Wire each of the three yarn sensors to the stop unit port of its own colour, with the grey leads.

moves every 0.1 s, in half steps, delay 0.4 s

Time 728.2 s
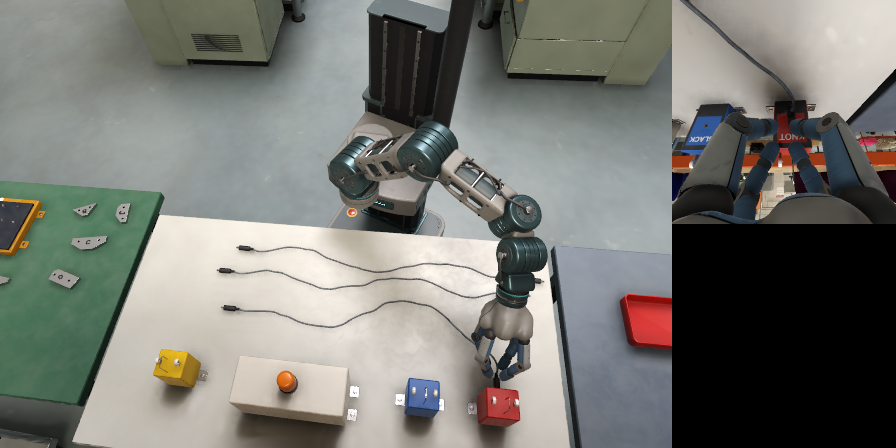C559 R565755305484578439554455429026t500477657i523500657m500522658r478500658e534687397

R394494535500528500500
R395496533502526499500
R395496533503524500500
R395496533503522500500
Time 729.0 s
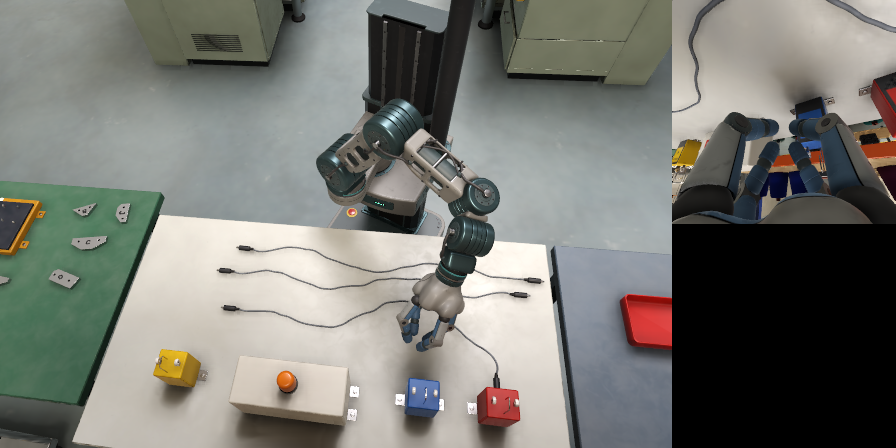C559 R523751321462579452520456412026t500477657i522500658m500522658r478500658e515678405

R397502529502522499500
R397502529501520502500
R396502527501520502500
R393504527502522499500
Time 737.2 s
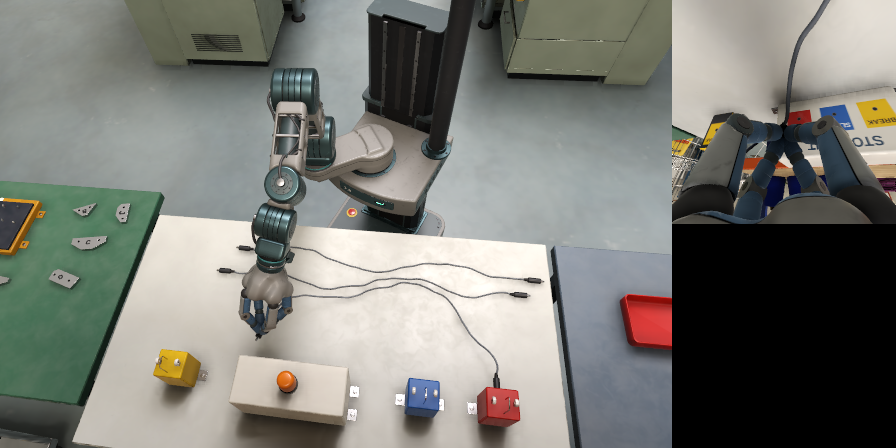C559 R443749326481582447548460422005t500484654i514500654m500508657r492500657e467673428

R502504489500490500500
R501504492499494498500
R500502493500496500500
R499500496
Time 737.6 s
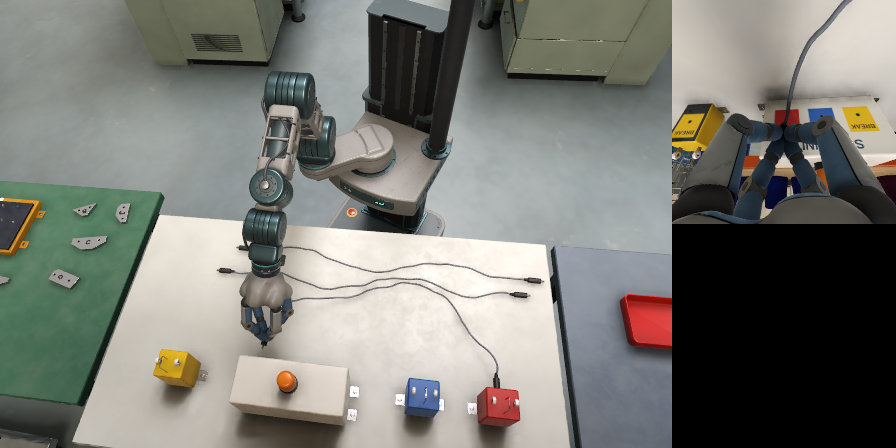C559 R445750322490583445559460430005t500484654i514500654m500508657r492500657e464674426

R500500497500498500500
hold
hold
hold
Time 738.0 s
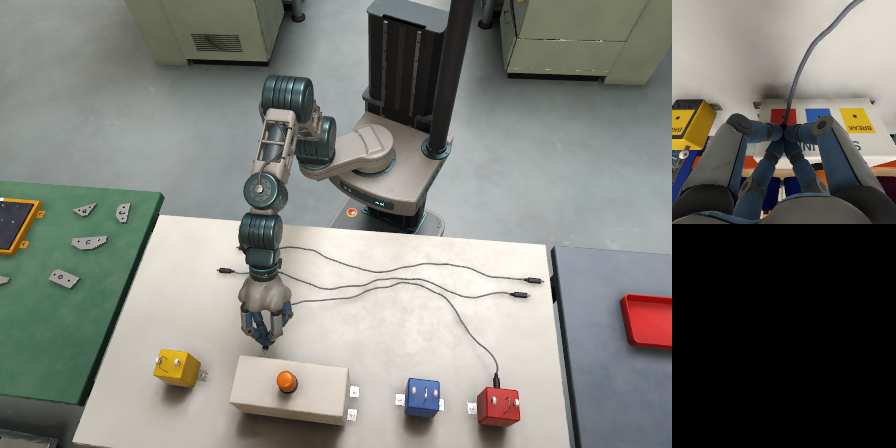C559 R445750321492583444562460432005t500484654i514500654m500508657r492500657e464675425

hold
R500510500
R500522500500498500500
R500534500500496500500
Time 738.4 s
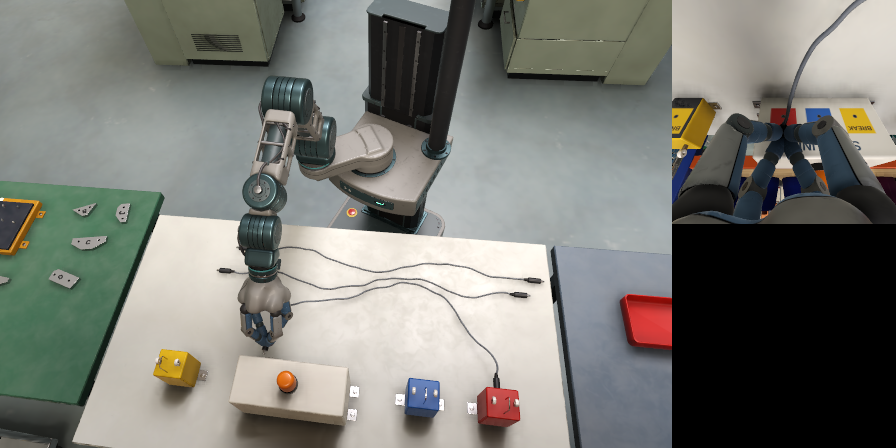C559 R445750320493583444562460433005t500484654i514500654m500508657r492500657e464675425

R500542500498494501500
R499546498498492501500
R498544494499494498500
R497530490
R498516487500498500500
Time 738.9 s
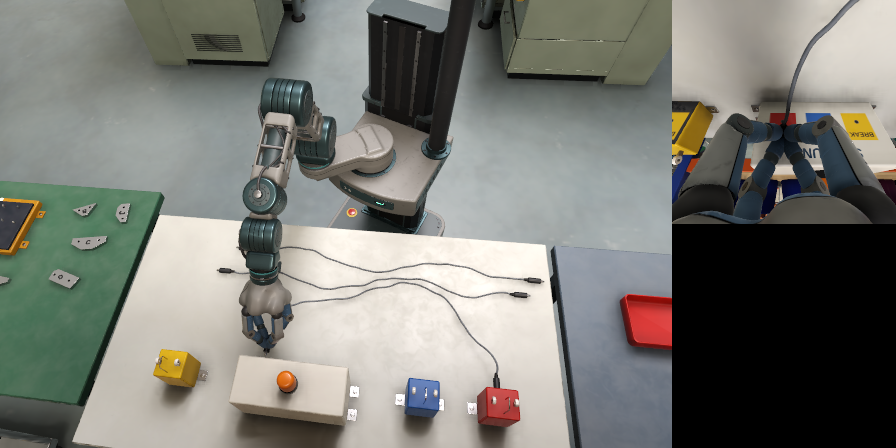C559 R445755320494582444564460434005t500484654i514500654m500508657r492500657e463676423

R501504487
R499500488
R498498491
R498498491t500520488i468500476m500463468r537500468
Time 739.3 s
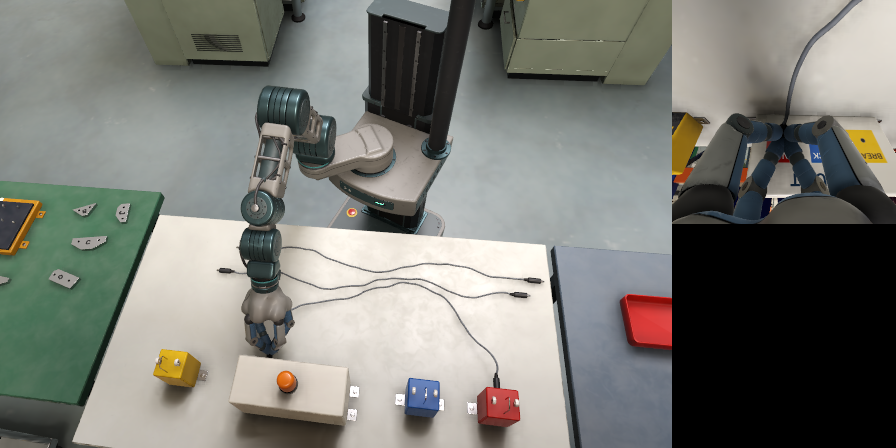C559 R445763319496582443566459437005t500484654i514500654m500508657r492500657e461678419

R498500491t500523485i464500470m500459462r541500462
R499500488t500526482i461500465m500456456r544500456
R499500486496500501500t500527481i459500463m500455454r545500454
hold
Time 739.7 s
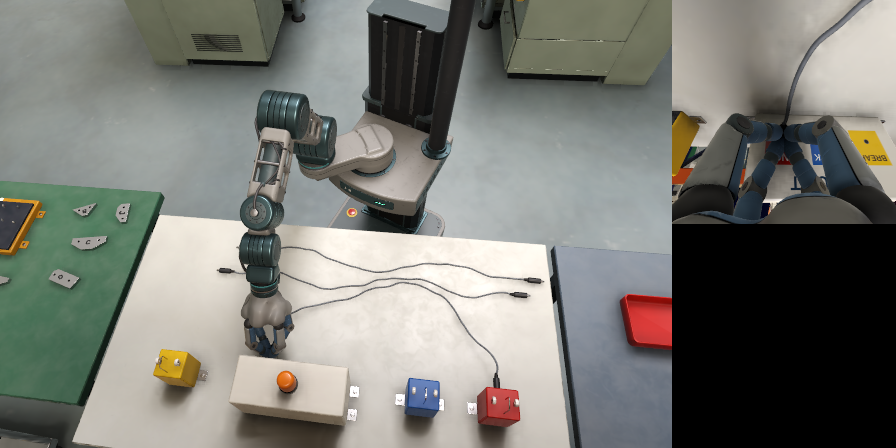C559 R445764317496582443566460437005t500484654i514500654m500508657r492500657e461679418

R498500484491500502500
R499502486491500502500
R499500486491500502500
R500500483491500502500e497508502
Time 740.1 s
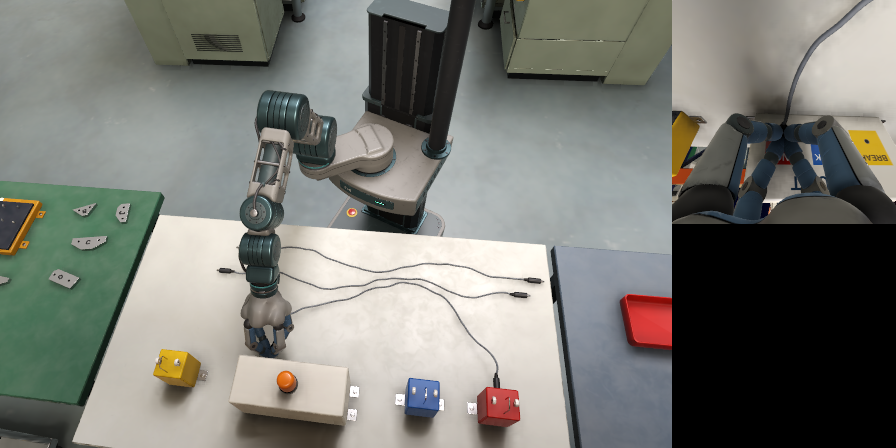C559 R444763317496582443566459437005t500484654i514500654m500508657r492500657e461679418

R500498480
R499498476
R500498473496500501500
R499498476
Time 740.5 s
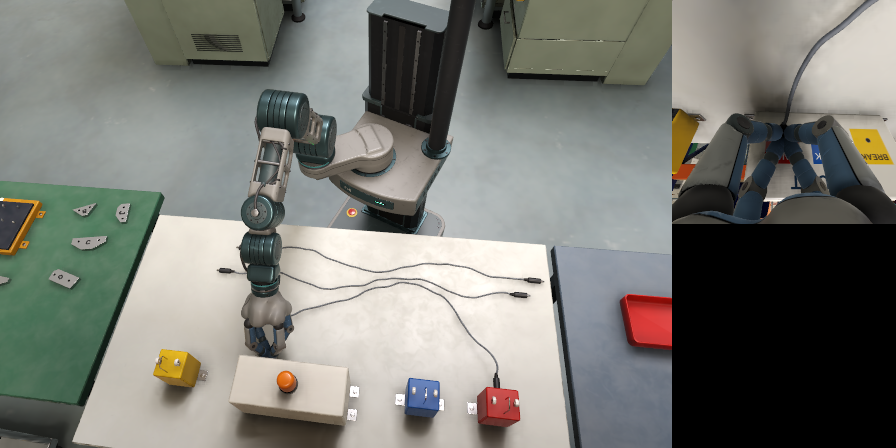C559 R444764317495579439566457439005t500484654i514500654m500508657r492500657e461679419

hold
R499498476
hold
hold
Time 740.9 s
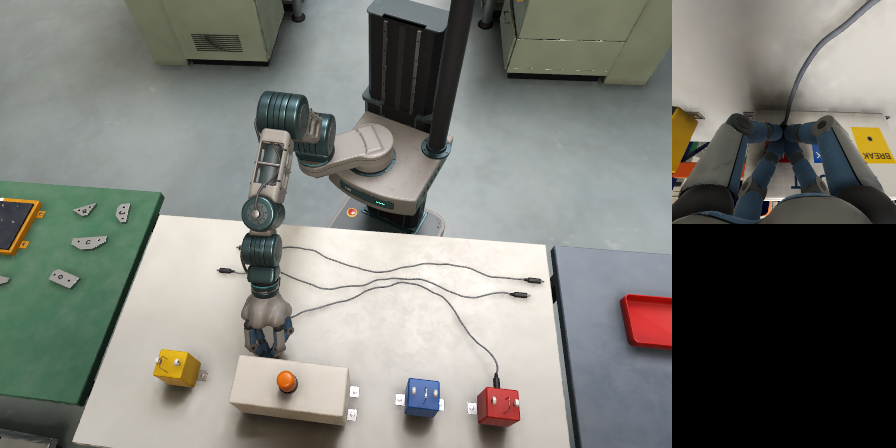C559 R444764315495579439566457439005t500484654i514500654m500508657r492500657e460680418

R500500480
R501500484
R500500490
R501500494
R499500498
R500500500
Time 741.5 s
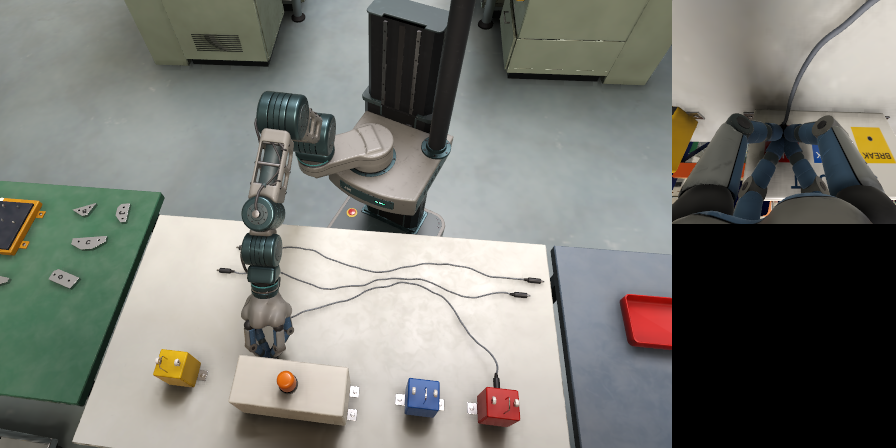C559 R444764316495579439566457439005t500484654i514500654m500508657r492500657e460680418

R501500502
R501500502
Rt500523485i464500470m500459462r541500462
Rt500518489i470500477m500465470r535500470
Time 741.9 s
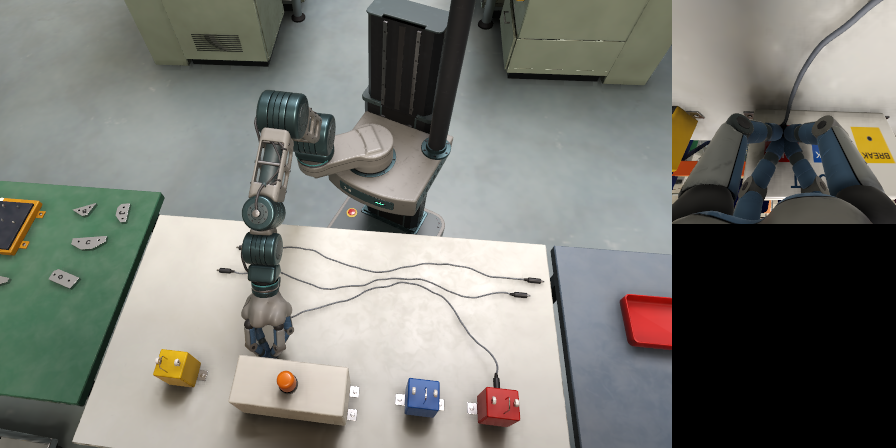C559 R444763316495578438567456440005t500484654i514500654m500508657r492500657e460679419

Ri470500478m500465471r535500471
Rt500520488i468500476m500463468r537500468
Rt500523485i464500470m500459462r541500462
Rt500520487i467500474m500463467r537500467
R500498500t500511495i482500488m500481484r519500484
R500496500t500498502i501500500m500505498r495500498
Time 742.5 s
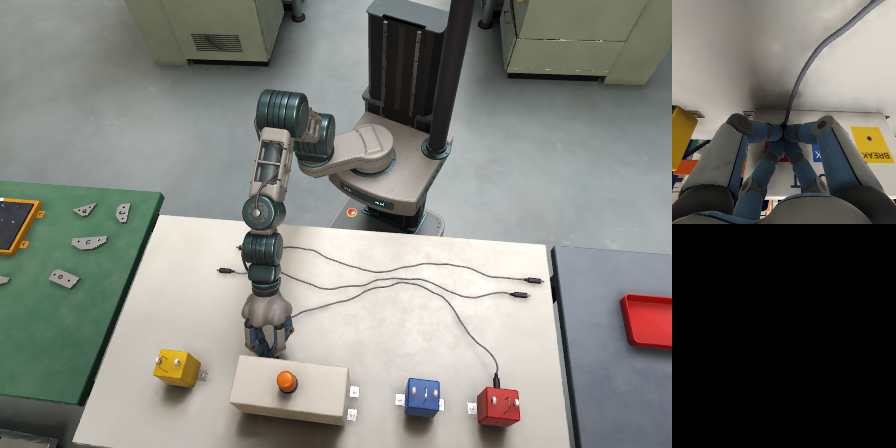C559 R444763316495577437567456440005t500484654i514500654m500508657r492500657e460679419

R500490503t500494504i509500503m500514501r486500501
R500484507t500493504i510500504
R502474516
R501470519500504500500t500498500i503500501
R501476519502512499500
R498482521502522499500t500501499
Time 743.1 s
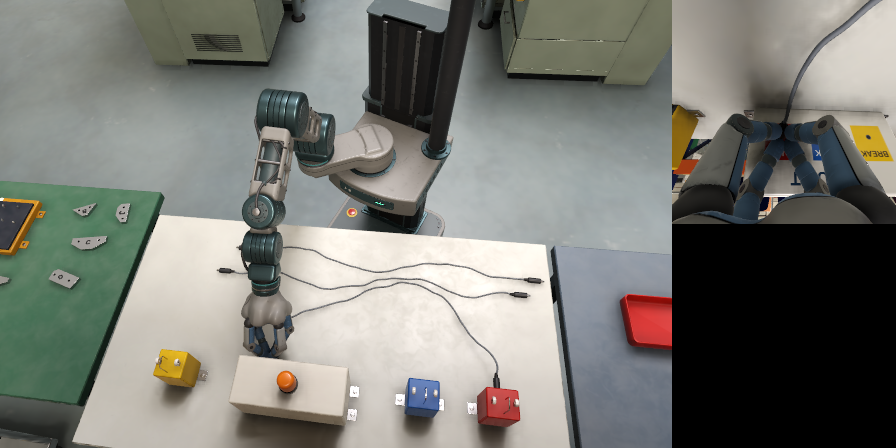C559 R444762316495578437567456440017t500480657i518500656m500516656r484500656e461679421

R497482530500530500500
R491480542500534500500
R484480546502536499500
R477484549502538499500
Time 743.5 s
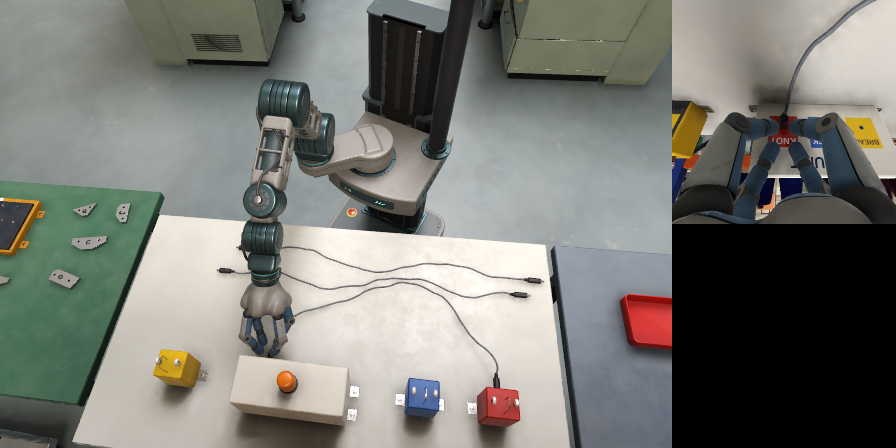C559 R445757320492578438563456436026t500477657i523500658m500522657r478500657e463675426

R473488552502538499500
R469490555502538499500
R465494558502538499500
R461496558502538499500
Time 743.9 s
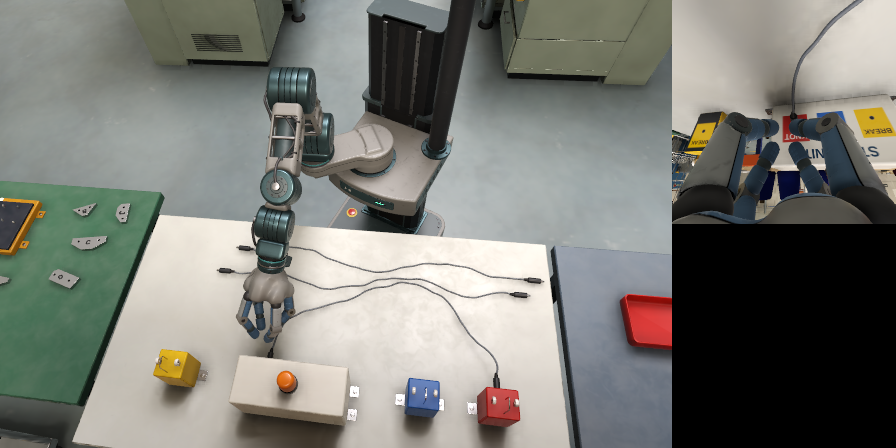C559 R442753329477578442545455423026t500478657i523500658m500522657r478500657e467672432

R459498560502538499500
R457500559502538499500
R457504559503538500500
R455506558503538500500
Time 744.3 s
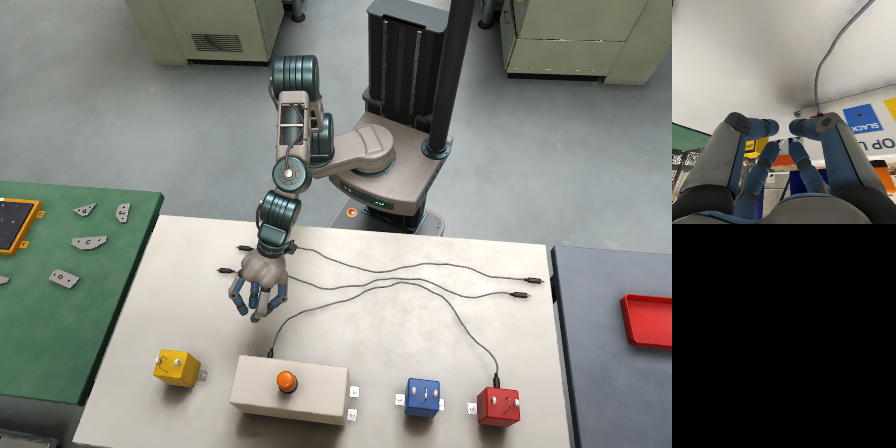C559 R434751341463579450522455413026t500478657i523500658m500522657r478500657e468670438

R457506556502538499500
R457508554502538499500
R458510551502536499500
R462514546502536499500
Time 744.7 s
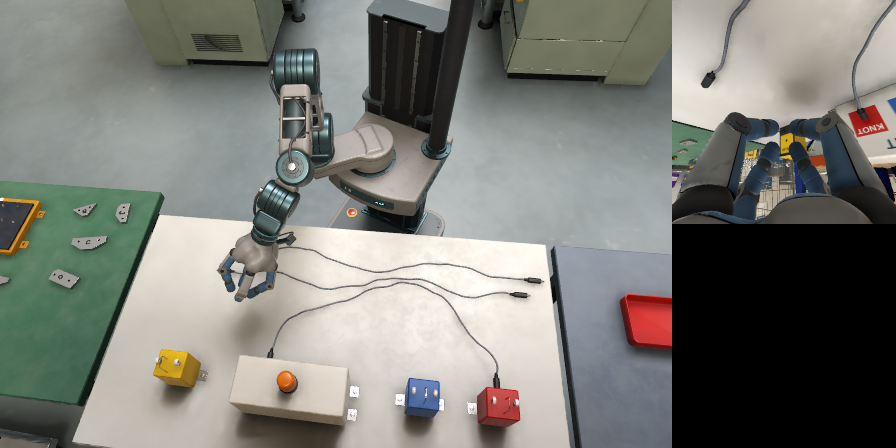C559 R425751354452579463497456410026t500478657i523500658m500522657r478500657e469669440

R464514542502538499500
R469514535502538499500
R473516530502538499500
R478516524500534500500
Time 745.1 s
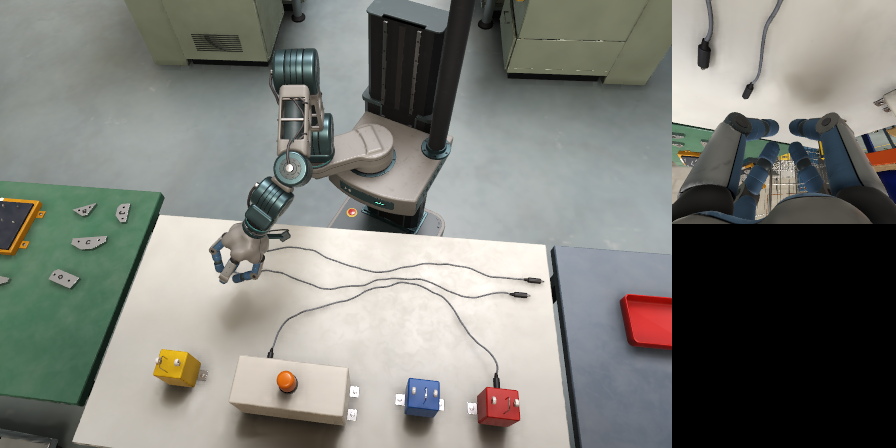C559 R416753365445580477473457414026t500478657i523500658m500522657r478500657e468670439

R483516517501530502500
R490512510503524500500
R495510504502518499500e494512475
R497508502500514500500e494512485
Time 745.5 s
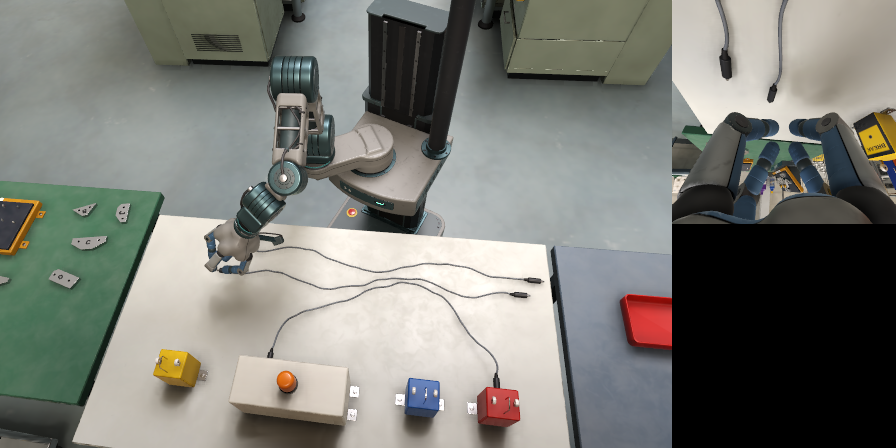C559 R409756373442581494450458425026t500478657i523500658m500522657r478500657e467671433

R498506504500510500500
R500504500500508500500
R502502499500506500500
R500502500
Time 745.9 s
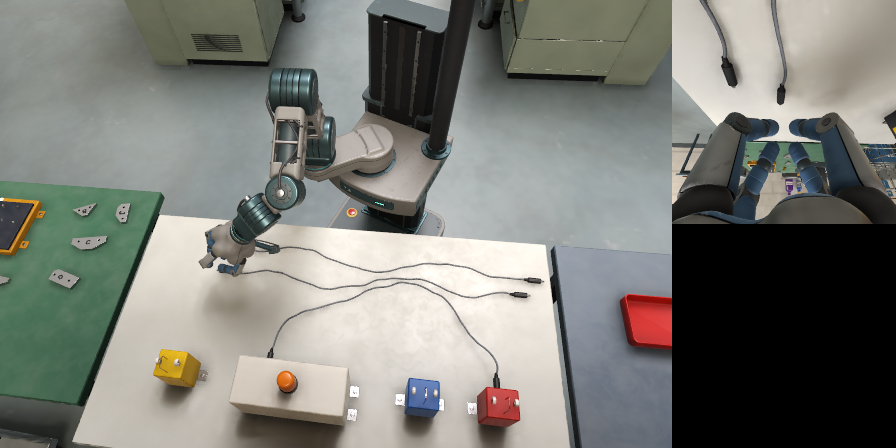C559 R407759375441581504438459433026t500478657i523500658m500522657r478500657e466673427

hold
hold
hold
R501512502
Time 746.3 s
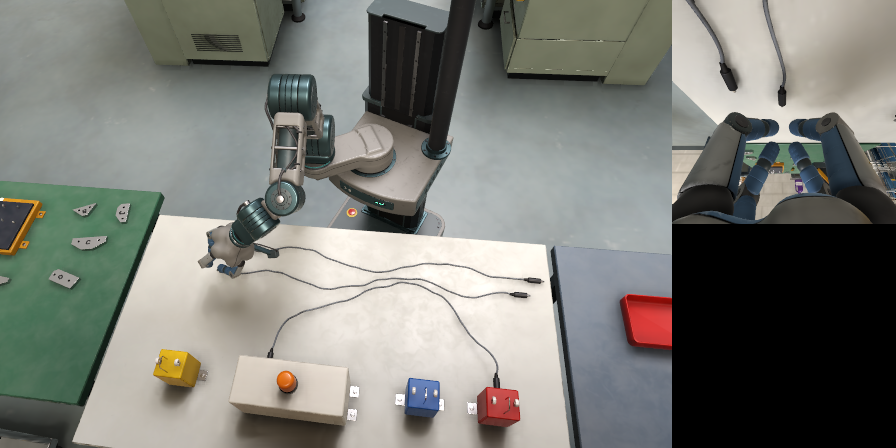C559 R407760375442581507434458437026t500478657i523500658m500522657r478500657e466674425

R501528502
R501544502
R502554503
R502550503
R501540502
